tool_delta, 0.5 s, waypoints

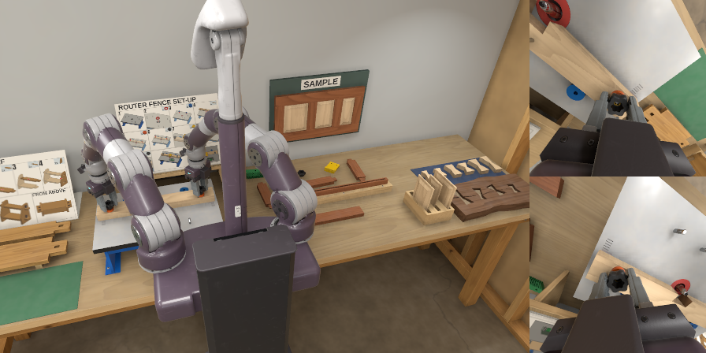R -243 956 1186, 0 100 -1, -57 -1 -82, 35. L -571 955 1095, 0 100 0, -63 0 -78, 35. Base. Camera 1173, 0 60 80, 100 -1 0

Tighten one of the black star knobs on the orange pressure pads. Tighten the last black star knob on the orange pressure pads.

R499501497500498488515 L500500499500500488515 B500500500
